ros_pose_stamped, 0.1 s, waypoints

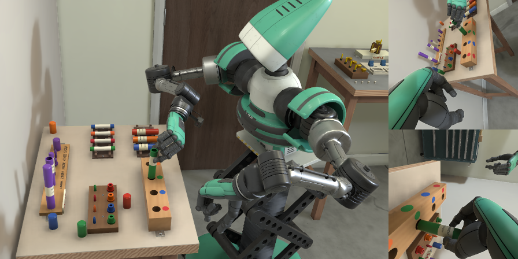R 503 58 118, 79 -2 -61, 3 100 1, 9, tips 16 29 124, 15 62 125, 7 44 66, -10 42 59, -21 40 53. L 526 422 187, 18 3 -98, -23 97 -1, 14, tips 15 -26 125, 15 -67 126, 6 -43 74, -10 -40 66, -22 -39 59. Base. Camera 956 1001 843, -45 -73 -51, -88 47 9
right_pose: {position: {x: 0.5032, y: 0.0577, z: 0.1180}, orientation: {x: 0.016, y: 0.896, z: -0.001, w: 0.443}}
right_gripper: {position: 0.0088}
right_thumb: {thumb_x: 0.0162, thumb_y: 0.0292, thumb_z: 0.1242}
right_index: {index_x: 0.0153, index_y: 0.0620, index_z: 0.1251}
right_middle: {middle_x: 0.0067, middle_y: 0.0439, middle_z: 0.0657}
right_ring: {ring_x: -0.0098, ring_y: 0.0416, ring_z: 0.0588}
right_little: {little_x: -0.0214, little_y: 0.0405, little_z: 0.0531}
left_pose: {position: {x: 0.5261, y: 0.4220, z: 0.1865}, orientation: {x: -0.114, y: 0.989, z: 0.005, w: 0.091}}
left_gripper: {position: 0.0144}
left_thumb: {thumb_x: 0.0150, thumb_y: -0.0258, thumb_z: 0.1246}
left_index: {index_x: 0.0150, index_y: -0.0671, index_z: 0.1257}
left_middle: {middle_x: 0.0064, middle_y: -0.0433, middle_z: 0.0740}
left_ring: {ring_x: -0.0103, ring_y: -0.0400, ring_z: 0.0661}
left_little: {little_x: -0.0217, little_y: -0.0386, little_z: 0.0593}
base: {forward: 0.0000, left: 0.0000, turn_left: 0.000}

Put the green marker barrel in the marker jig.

right_pose: {position: {x: 0.5024, y: 0.0573, z: 0.1089}, orientation: {x: 0.015, y: 0.896, z: -0.003, w: 0.443}}
right_gripper: {position: 0.0000}
right_thumb: {thumb_x: 0.0166, thumb_y: 0.0338, thumb_z: 0.1232}
right_index: {index_x: 0.0159, index_y: 0.0563, index_z: 0.1233}
right_middle: {middle_x: 0.0066, middle_y: 0.0440, middle_z: 0.0660}
right_ring: {ring_x: -0.0100, ring_y: 0.0423, ring_z: 0.0574}
right_little: {little_x: -0.0212, little_y: 0.0410, little_z: 0.0525}
left_pose: {position: {x: 0.5264, y: 0.4217, z: 0.1867}, orientation: {x: -0.116, y: 0.989, z: 0.007, w: 0.091}}
left_gripper: {position: 0.0141}
left_thumb: {thumb_x: 0.0144, thumb_y: -0.0259, thumb_z: 0.1242}
left_index: {index_x: 0.0147, index_y: -0.0675, index_z: 0.1257}
left_middle: {middle_x: 0.0063, middle_y: -0.0435, middle_z: 0.0749}
left_ring: {ring_x: -0.0104, ring_y: -0.0401, ring_z: 0.0663}
left_little: {little_x: -0.0214, little_y: -0.0386, little_z: 0.0593}
base: {forward: -0.0001, left: 0.0004, turn_left: 0.000}
